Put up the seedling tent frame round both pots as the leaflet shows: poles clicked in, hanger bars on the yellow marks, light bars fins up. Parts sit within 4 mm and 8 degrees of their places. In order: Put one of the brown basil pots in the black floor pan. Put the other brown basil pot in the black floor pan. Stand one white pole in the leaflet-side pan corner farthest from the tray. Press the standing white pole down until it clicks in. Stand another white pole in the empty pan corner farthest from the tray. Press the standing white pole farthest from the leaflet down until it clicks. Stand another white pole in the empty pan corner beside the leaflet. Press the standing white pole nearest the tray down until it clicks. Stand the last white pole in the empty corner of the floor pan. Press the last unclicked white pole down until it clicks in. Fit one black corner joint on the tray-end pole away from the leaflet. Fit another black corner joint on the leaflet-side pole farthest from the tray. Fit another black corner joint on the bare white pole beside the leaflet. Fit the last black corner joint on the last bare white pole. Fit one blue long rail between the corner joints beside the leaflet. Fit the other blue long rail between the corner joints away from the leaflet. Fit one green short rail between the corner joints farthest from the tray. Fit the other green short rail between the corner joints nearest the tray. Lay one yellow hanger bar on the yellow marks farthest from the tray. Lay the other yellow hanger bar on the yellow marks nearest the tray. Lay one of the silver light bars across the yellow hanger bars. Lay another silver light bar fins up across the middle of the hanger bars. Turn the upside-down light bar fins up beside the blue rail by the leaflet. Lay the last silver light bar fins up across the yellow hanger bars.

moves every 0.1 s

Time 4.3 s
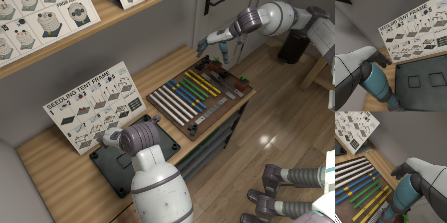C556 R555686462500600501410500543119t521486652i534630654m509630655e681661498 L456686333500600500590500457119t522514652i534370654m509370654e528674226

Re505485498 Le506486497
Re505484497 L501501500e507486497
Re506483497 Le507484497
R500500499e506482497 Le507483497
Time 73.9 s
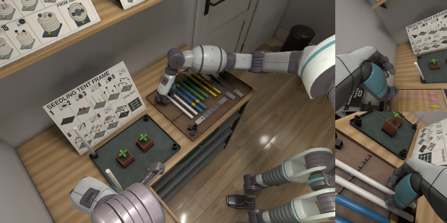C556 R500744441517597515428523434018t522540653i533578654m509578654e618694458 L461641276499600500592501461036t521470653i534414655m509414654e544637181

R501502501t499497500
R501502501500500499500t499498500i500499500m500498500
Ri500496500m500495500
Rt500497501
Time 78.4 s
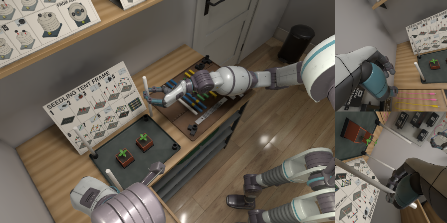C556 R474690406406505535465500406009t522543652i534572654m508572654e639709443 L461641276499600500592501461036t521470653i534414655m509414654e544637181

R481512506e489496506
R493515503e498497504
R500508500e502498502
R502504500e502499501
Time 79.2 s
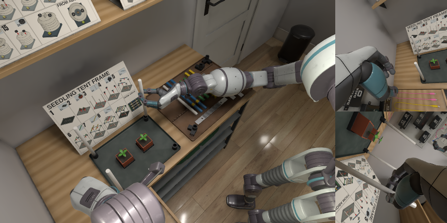C556 R469694407406500533467500406009t521542652i534572654m508572654e636708445 L461641277500600500592501461036t521470653i534414655m509414654e544638181

R498502500
R499504500
R499504500
R500505500
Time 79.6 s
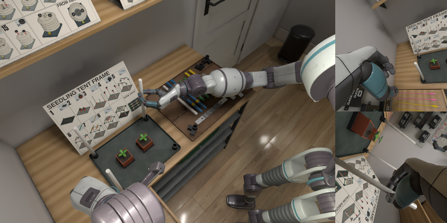C556 R469695407406500533467499406009t522543652i532573654m508572654e636708445 L461641277499600500592501461036t521470653i534414655m509414654e544638181

R500506500
R500506500
R500500500
hold
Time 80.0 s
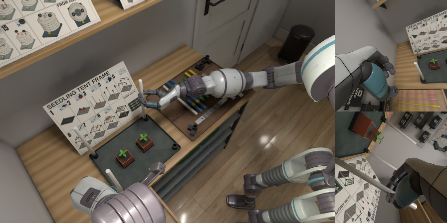C556 R469696407406500533467499406009t521543652i532573654m508572654e636708445 L461641276499600500592501461036t521470653i534414655m509414654e544638181

hold
hold
hold
hold
R500498500
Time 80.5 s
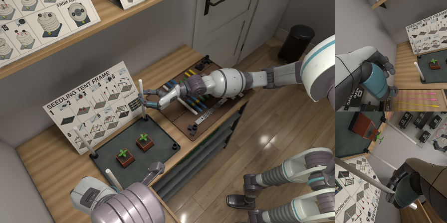C556 R469696407406500533467499406009t521543652i532573654m508572654e636708445 L461641277499600500592501461036t521470653i534414655m509414654e544638181

R500496500
R500496500
hold
hold
hold
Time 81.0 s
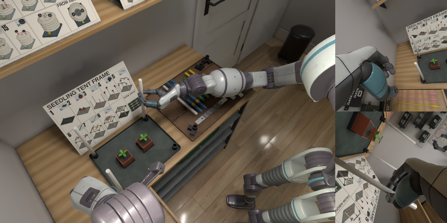C556 R469695407406500533467499406009t522543652i532573654m508572654e636709445 L461641277499600500592501461036t521470653i534414655m509414654e544638181

R500500500502500498500
R500501500504500497500
R500501500
R500503500501500499500
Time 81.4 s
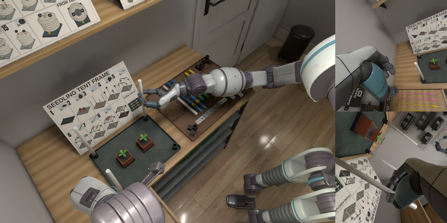C556 R469696407406501533467504406009t522543652i532573654m508572654e636708445 L461641277499600500592501461036t521470653i534414655m509414654e544638181

R500504500
R500505500
R500505500
R500505500
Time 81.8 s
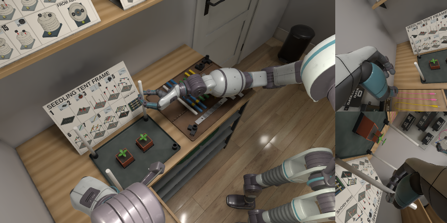C556 R469697407406502533467504406009t522543652i532573654m508572654e636708445 L461641277499600500592501461036t521470653i534414655m509414654e544638181

R500505500
R500506500
R500506500
R500505500
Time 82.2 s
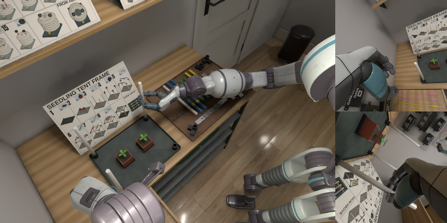C556 R469700407406502533467504406009t522543652i532573654m508572654e636709445 L461641277499600500592501461036t521470653i534414655m509414654e544638181

R500505500
R500505500
R500506500
R500505500
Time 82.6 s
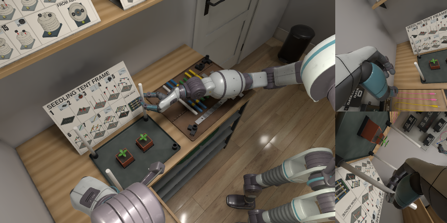C556 R469702407406502533467504406009t522543652i532573654m508572654e637709444 L461641277499600500592501461036t521470653i534414655m509414654e544638181

R500505500
R500505500
hold
hold
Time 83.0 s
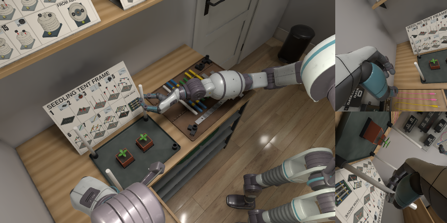C556 R469704407406502533467504406009t522542652i533573654m508572654e637709444 L461641277499600500592501461036t521470653i534414655m509414654e544638181

Rt503525490i499487495m500487494
Rt501509497i500496498m500496498
Rt500499500i500501500m499500500
Rm499501500
Ri499501500m500501500
Rt500500499m500501500
